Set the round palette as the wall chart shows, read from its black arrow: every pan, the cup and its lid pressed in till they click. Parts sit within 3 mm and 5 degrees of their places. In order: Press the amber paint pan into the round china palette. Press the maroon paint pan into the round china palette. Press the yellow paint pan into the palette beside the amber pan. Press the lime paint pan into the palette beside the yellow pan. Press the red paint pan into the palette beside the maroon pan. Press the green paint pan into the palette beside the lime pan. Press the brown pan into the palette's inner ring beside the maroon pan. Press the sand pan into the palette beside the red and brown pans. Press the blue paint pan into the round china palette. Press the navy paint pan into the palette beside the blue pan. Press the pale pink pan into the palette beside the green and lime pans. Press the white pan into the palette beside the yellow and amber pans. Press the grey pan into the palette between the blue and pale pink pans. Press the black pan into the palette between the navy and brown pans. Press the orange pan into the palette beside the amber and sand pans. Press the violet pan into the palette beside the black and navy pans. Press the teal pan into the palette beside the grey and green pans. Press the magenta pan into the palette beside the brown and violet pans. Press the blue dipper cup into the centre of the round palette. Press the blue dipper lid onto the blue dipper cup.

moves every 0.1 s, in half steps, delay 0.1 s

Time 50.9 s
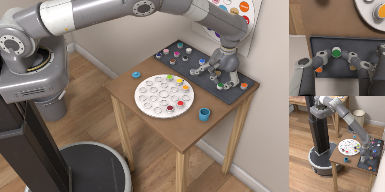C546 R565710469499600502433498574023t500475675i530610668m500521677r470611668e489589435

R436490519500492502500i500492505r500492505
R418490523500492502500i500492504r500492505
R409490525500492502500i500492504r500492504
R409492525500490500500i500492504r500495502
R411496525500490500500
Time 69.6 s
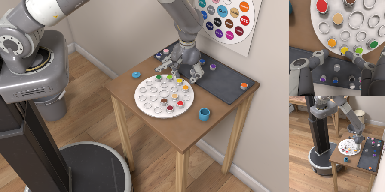C546 R529707478499600503416498555045t500465676i530623659m500533678r470624657e479564433

R550502580
R549504578
R549506578502500499500
R549506578
R544506571503500497500
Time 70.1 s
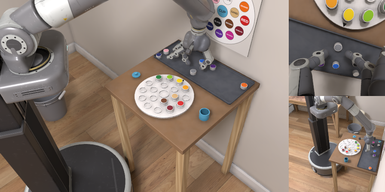C546 R542707500500600504416498555045t500465676i530622659m500533678r470624657e484577446

R540508563
R530510547
R521512532503500497500
R511508515
hold
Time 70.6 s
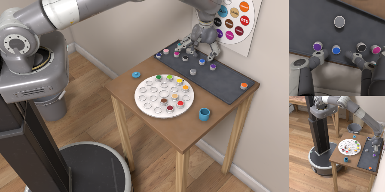C546 R552710515501600506416498555045t500465676i530622659m500533678r470624657e486590457

hold
hold
hold
R500518500t500508500i500502498m500492500
R500536500t500511500m500489500
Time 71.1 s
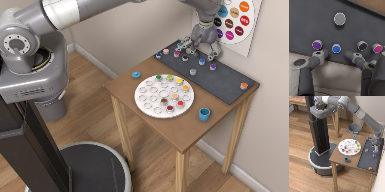C546 R552710516502600506416498555045t500465676i530622659m500533678r470624657e486590457

R498532500t500511500m500489500
R500512500t500511500m500489500
R500500500500500500500t500502499m500497499r500500501
Rt500504499i500500499m500493498r500497503
Rt500506497i500496503m500488495r500493506
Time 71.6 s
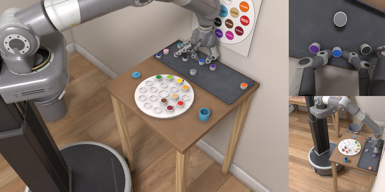C546 R552716516502600506416498555024t500475676i530621660m500523679r470625657e487594458

Ri500493506r500493506
Rt500509497i500493505m500487496r500492506
R500496498i500495503m500488496r500492506
R500478498i500496503r500492506
R497462497i500493504r500492505
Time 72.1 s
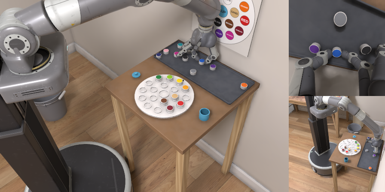C546 R552715516502600506416498555023t500475675i530611668m500522677r470615665e487594458

R480466489i500493504r500492505
R459480475i500496502r500492505
R437488462i500496502r500492505
R423490452i500495503r500492505
R416492448
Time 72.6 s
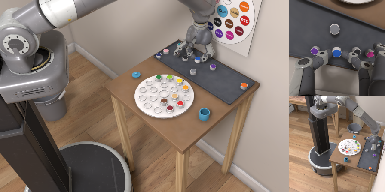C546 R544709511502600506416498555023t500476675i530604672m500522677r470604672e484581452

R417494446
R416496448
R416496448t500508498r500501499
R418496449
R418498449
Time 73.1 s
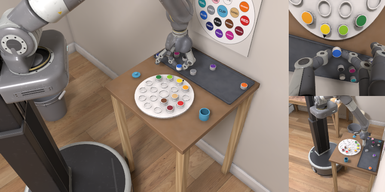C546 R521707496503600507416499555023t500476675i530599675m500522677r470598676e477563443

R416500448r500498500
R416500448
R418500449r500497501
R418500449
R423502452
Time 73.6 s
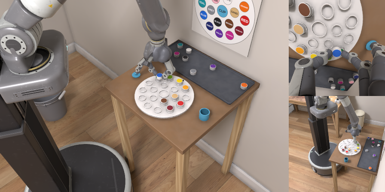C546 R498707482502600507416498555023t500476676i530599675m500522677r470596675e468550441

R434504459
R450508469
R466510479
R482506489
hold
